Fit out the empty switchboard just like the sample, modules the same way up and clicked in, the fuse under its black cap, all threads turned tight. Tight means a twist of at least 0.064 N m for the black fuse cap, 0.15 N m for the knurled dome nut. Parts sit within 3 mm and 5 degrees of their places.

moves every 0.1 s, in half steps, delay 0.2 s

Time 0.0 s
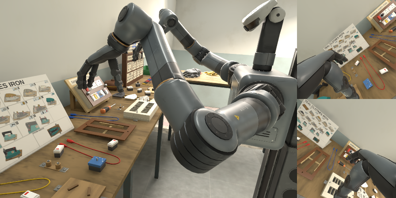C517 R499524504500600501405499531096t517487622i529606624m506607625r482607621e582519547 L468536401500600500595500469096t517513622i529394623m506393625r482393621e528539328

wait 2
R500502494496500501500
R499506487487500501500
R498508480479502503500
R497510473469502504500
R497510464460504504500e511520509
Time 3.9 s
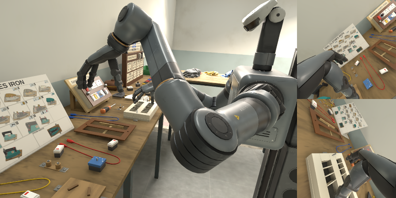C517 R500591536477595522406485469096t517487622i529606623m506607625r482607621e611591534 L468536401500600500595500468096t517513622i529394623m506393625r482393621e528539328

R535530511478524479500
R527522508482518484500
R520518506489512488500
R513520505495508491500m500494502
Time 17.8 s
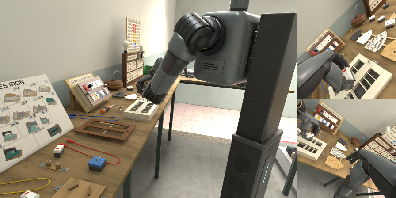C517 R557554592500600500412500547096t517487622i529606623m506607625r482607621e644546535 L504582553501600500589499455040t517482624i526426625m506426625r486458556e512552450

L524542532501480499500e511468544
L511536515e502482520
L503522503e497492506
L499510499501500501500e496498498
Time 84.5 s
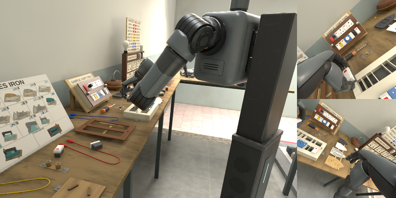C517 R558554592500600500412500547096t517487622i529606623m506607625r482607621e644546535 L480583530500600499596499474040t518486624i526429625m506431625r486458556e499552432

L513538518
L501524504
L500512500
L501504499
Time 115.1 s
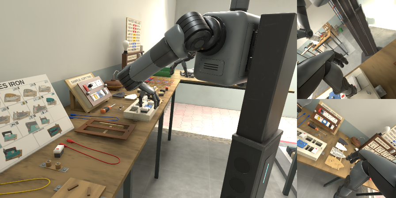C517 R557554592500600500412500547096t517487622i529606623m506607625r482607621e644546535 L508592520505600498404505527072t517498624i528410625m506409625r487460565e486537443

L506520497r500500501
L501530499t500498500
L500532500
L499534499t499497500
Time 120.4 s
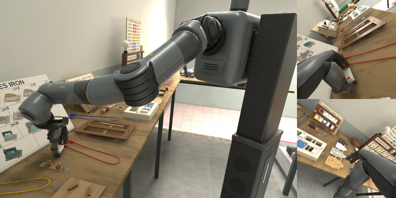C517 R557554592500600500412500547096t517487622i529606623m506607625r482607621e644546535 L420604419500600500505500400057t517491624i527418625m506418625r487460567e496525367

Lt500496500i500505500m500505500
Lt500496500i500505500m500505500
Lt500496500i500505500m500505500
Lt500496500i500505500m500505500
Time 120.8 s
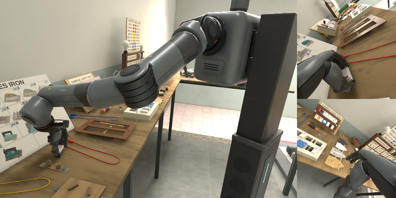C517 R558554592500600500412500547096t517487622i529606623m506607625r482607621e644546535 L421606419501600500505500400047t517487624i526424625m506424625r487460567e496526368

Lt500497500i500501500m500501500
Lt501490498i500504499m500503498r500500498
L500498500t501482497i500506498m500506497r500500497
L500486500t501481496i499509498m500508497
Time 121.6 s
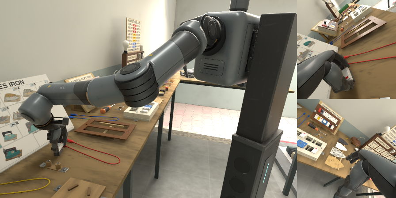C517 R557554592500600500412500547096t517487622i529606623m506607625r482607621e644546535 L420602419500600500505500400040t516483623i526427624m506427624r487460564e497525366

L515408502e513448467
L538420500
L558438498t502481497r500499497
L555460498
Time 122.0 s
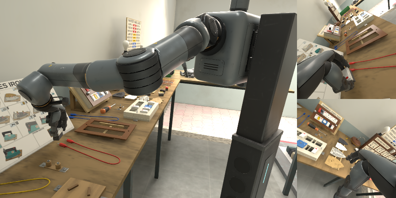C517 R557554592500600500412500547096t517487622i529606623m506607625r482607621e644546535 L422584419500600500505500400040t516484623i526427624m506427625r487460560e498515360

L540482499
L520496501
Lr500499499
hold
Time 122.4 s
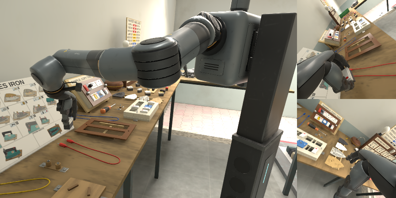C517 R558554592500600500412500547096t517487622i529606623m506607625r482607621e644546535 L433574418500600500505500400040t516484623i526427624m506427625r487459557e507510353

hold
hold
B500500495
B500500486
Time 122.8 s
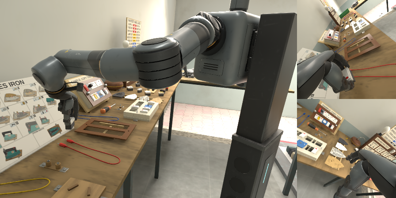C517 R557554592500600500412500547096t517487622i529606623m506607625r482607621e644546535 L433574419501600500505500400040t516484623i526427624m506427625r487458557e507510352

B500500475
R501500501 L500500503 B500500466
R504500502 B500500458
L501498501 B500500450
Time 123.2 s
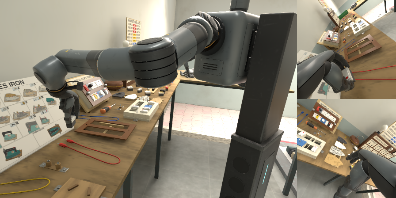C517 R563554593500600500413500550096t517487622i529606623m506607625r482607621e648546533 L433575424501600500502500400040t516484623i526427624m506427625r487458556e504510356

R503500500 L501498501 B500500443
B500500436
B500500431
L501500501 B501500426
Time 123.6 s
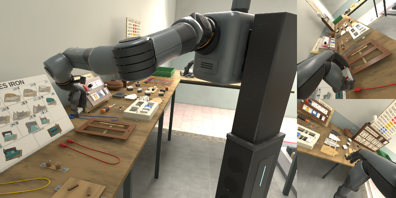C517 R587554596500600500422500562096t517487622i529606623m506607625r482607621e661546524 L432574449501600500487500401040t516484623i526427624m506427625r487458556e493510370

R503500500 B501500423
B500500420
B500500420
B501500420
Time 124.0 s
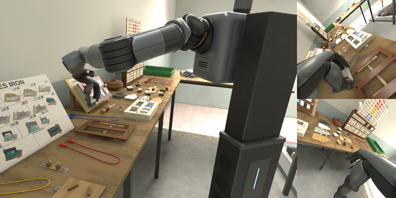C517 R621554593500600500438500578096t517487622i529606623m506607625r482607621e678546506 L438575484501600500465500406040t516484623i526427624m506427625r487458556e479510393

L500498500 B501500422
B501500423
B500500428
R500500500 B500500433
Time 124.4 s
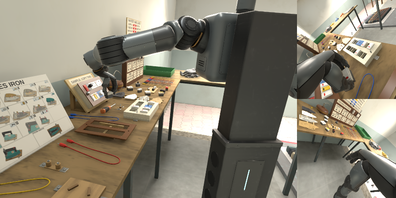C517 R658554582500600500458500591096t517487622i529606623m506607625r482607621e691546484 L454574520501600500444500417040t516484623i526427624m506427625r487458556e471510422

L500500497 B501500439
B501500446
R499500501 B500500453
L497500500 B500500462
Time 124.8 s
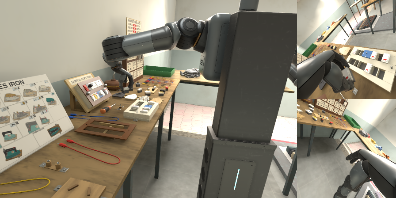C517 R686554565500600500478500598096t517487622i529606623m506607625r482607621e698546462 L473574547501600500428500431040t516484623i526427624m506427625r487458556e470510448

R497498500 B500500471
L497500497 B500501480
B500501490
R497500503 L497500497 B503501498
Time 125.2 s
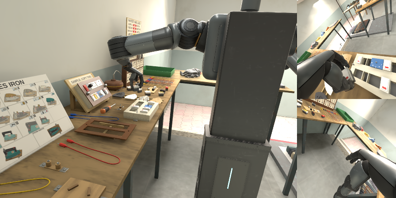C517 R700554553500600500490500600096t517487622i529606623m506607625r482607621e700546449 L487574561500600499420500440040t516484623i526427624m506427625r487458556e472510463

B508501501
B515501500
B523500498
B532500495
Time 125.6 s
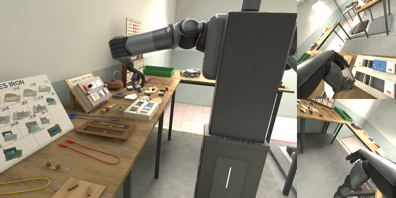C517 R701554552500600500492500600096t517487622i529606623m506607625r482607621e700546449 L489574563501600500419500442040t516484623i526427624m506427625r487458556e473510465

B539500494
B545500495
B551500496
B556499496
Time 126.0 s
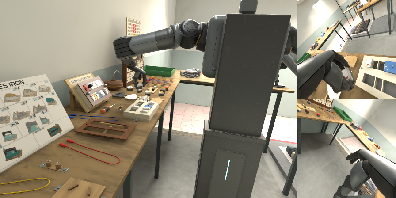C517 R704554566500600500491500600096t517487622i529606623m506607625r482607621e704546463 L492574576501600500419500441040t516484623i526427624m506427625r487458556e476510478

B561499496
B564499497
B567499498
B569499499
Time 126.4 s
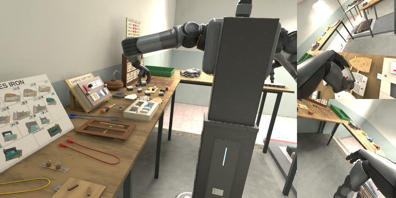C517 R711554589500600500492500600096t517487622i529606623m506607625r482607621e710546486 L498574600501600500419500442040t516484623i526427624m506427625r487458556e483510502

B570499499
B570499500
B568499501
B566500502
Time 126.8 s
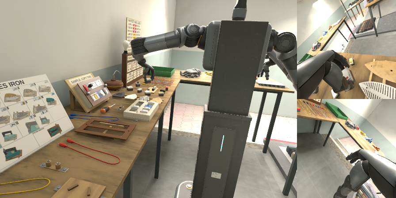C517 R720554618500600500492500600096t517487622i529606623m506607625r482607621e718546515 L507574630501600500419500442040t516484623i526427624m506427625r487458556e491510532

B563500502
B559500501
B555500500
B549500500
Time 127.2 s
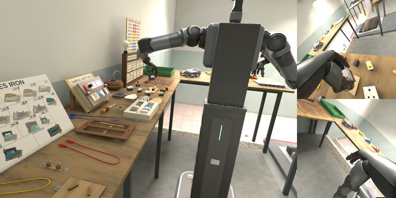C517 R728554647500600500492500600096t517487622i529606623m506607625r482607621e726546543 L515575658501600499419500442040t516484623i526427624m506427625r487458556e499510560

B542500500
L500498497 B536500500
B529500500
B521500500
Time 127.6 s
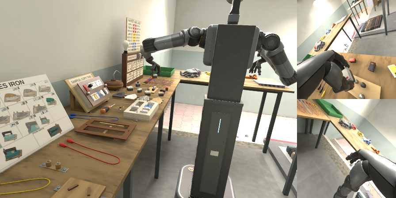C517 R734555669500600500492500600096t517487622i529606623m506607625r482607621e732546564 L521575680501600499419500442040t516484623i526427624m506427625r487458556e504510582

B513500500
hold
Lt503481497m500510497r500499500 B500500506
B499500515
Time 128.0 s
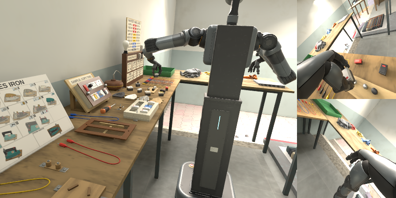C517 R736555678500600500492500600096t517487622i529606623m506607625r482607621e735546574 L524575690501600499419500442040t516484623i526427624m506427625r487458556e507510591

B500500527
L497502500 B500500538
B500500546
R496500501 B500500553
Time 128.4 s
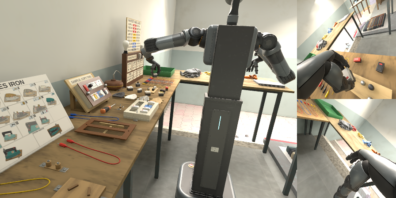C517 R732554681500600500488500599096t517487622i529606623m506607625r482607621e734546578 L519574685500600500421500439040t518484624i526427624m506428625r486457556e506510587

L497498497 B500500560
B500500567
B500500572
B500500575
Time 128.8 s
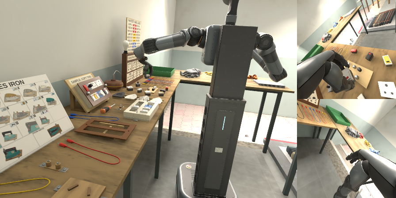C517 R712554697500600500473500596096t517487622i529606623m506607625r482607621e731546595 L501574666501600500432500427040t518484624i526427624m506428625r486457556e505510567

R499500501 B500500578
L500500497 B500500580
B500500580
B500500577
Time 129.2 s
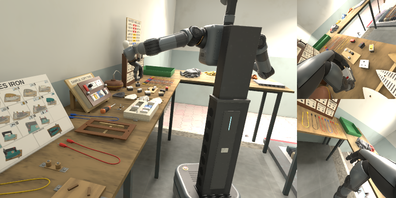C517 R680554713500600500452500588096t517487622i529606623m506607625r482607621e722546618 L482574635501600500450500413040t518484624i526427624m506428625r486457556e508510540

Lt500481497 B500500574
L501498501 B499500569
R503500500 B499500564
B500500557
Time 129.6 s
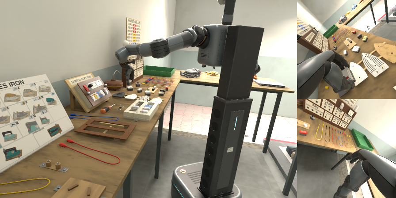C517 R644554722500600500432500574096t517487622i529606623m506607625r482607621e707546639 L470575599501600500472500404040t518484624i526427624m506428625r486457556e518510512

B500500549
R501500501 L500500503 B500500539
B500500530
B500500520
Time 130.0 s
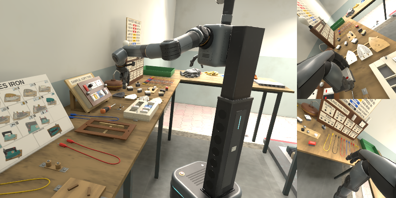C517 R616554722500600500420500560096t517487622i529606623m506607625r482607621e693546652 L467574570501600500489500401040t516484624i526428624m506428625r486457556e530510493

R503500500 L501500501 B500500510
R504500502 L501500504
hold
hold
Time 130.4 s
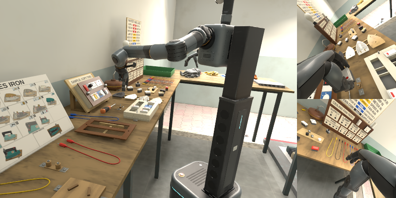C517 R606554721500600500416500555096t517487622i529606623m506607625r482607621e687546656 L467575559501600500496500400040t516484624i526428624m506428625r486457556e535510487

hold
hold
L501500499500502500500
L506500500500510500500
